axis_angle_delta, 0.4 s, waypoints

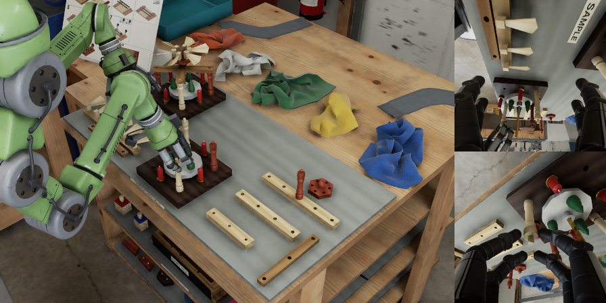R 424 -157 1002, 35 -18 -92, 53 85 4, 24, tips 18 -20 146, 18 20 147, -18 12 144, -18 -12 144. L 492 140 1008, 4 -50 -87, 100 9 0, 126, tips 18 74 147, 18 -74 147, -18 -74 147, -18 74 147. Base. Camera -177 -999 1885, 51 57 -64, 73 -68 -2

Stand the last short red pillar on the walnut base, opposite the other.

right position: 3.7 -3.4 3.0; rotation: -0.35 0.94 -0.02 0.9; gripper: 3.0; thumb: 0.1 -0.3 0.1; index: 0.0 0.4 0.0; middle: 0.0 1.0 0.2; ring: 0.0 -1.0 0.2
left position: 0.0 0.0 0.0; rotation: 0.27 -0.95 0.16 0.1; thumb: 0.0 0.0 0.0; ring: 0.0 0.0 0.0
base: 0.0 0.0 0.0
